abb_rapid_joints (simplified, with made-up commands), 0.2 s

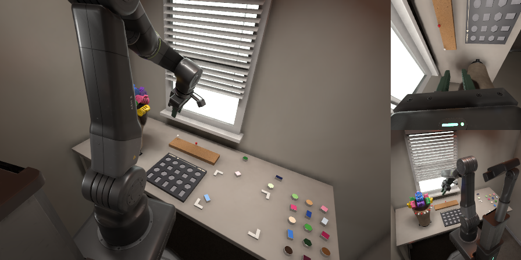R joints 4 16 99 26 50 85, 485 -11 272, 30 32 -90, -94 25 -22, 28. Torso joints 433. Base. Camera -204 -259 672, 81 18 -56, 26 -96 6
MoveAbsJ [3.7,16.2,99.5,25.9,50.3,84.6], v10, fine, tool0;
g_MoveTo 28.0;
Set_torso [432.8];
Set_base [0.0,0.0,0.0];

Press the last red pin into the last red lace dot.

MoveAbsJ [10.3,23.7,97.6,35.2,48.2,76.2], v300, fine, tool0;
Set_base [0.0,-0.1,0.0];
